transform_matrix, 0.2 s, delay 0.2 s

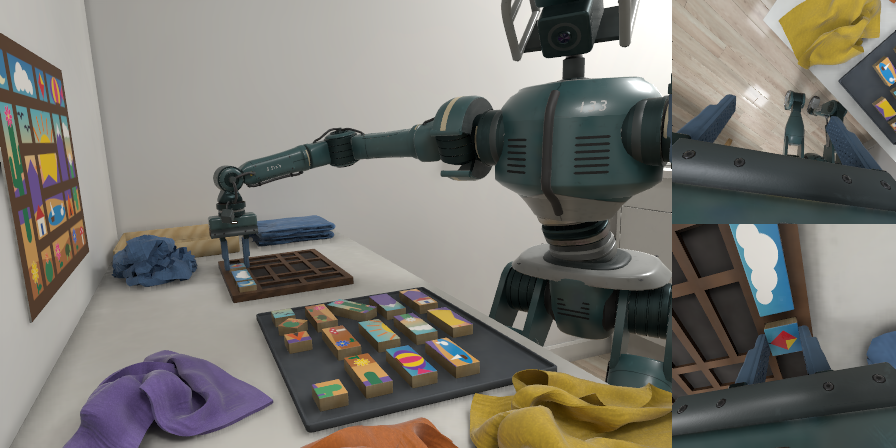R 353 -666 37, 0 0 -100, 88 -48 0, 36. L 394 282 295, 0 0 -100, 0 -100 0, 110. Base. Camera 1042 314 338, -72 -67 -18, -67 74 -6
right matrix: 0.483 0.875 -0.001 0.353 0.875 -0.483 -0.001 -0.666 -0.001 0.000 -1.000 0.037; gripper: 0.036
left matrix: 1.000 0.001 0.000 0.394 0.001 -1.000 0.000 0.282 0.000 0.000 -1.000 0.295; gripper: 0.110
base: 0.000 0.000 0.000

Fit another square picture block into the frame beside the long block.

right matrix: 0.482 0.876 -0.001 0.353 0.876 -0.482 -0.002 -0.666 -0.002 0.000 -1.000 0.033; gripper: 0.031
